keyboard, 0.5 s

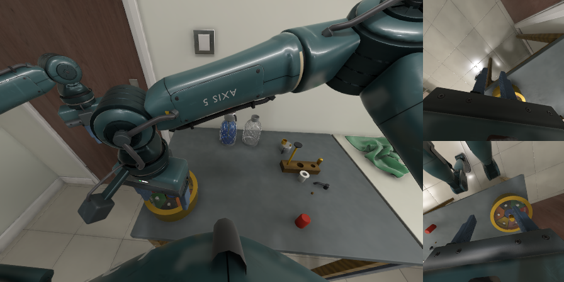R -99 307 153, 0 100 1, -97 0 23, 80. L -349 316 366, 0 100 0, 85 0 53, 26. Base. Camera 1206, 0 67 74, 100 0 0

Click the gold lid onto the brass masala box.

R> d3 f11 s10
